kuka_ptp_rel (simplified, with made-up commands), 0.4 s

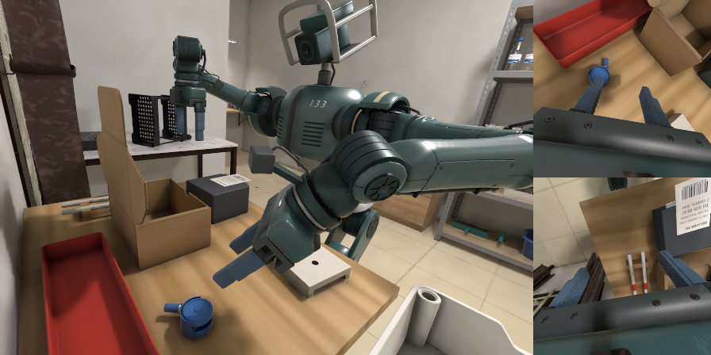R joints 118 46 -94 114 -66 97 -112, 380 -170 176, 0 0 -100, 0 100 0, 110. L joints 99 71 -101 102 -66 47 -28, 523 266 80, 41 -56 -72, -77 -63 5, 57. Torso joints 258. Base. Camera 693 504 296, -64 -70 -31, -75 66 8

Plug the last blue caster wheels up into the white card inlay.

L: PTP_REL {A1 -0.83, A2 -2.66, A3 -1.81, A4 -3.00, A5 -7.69, A6 -2.38, A7 7.91}
